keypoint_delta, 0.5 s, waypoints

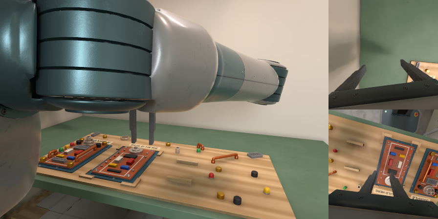R -65 242 675, 1 100 2, -98 0 19, 48. L -476 216 1013, 0 100 0, 100 0 -5, 128. Base. Camera 328, 1 20 98, 100 -3 0

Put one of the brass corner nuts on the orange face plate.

R700503454487500517513500475 L501500500 B500500500
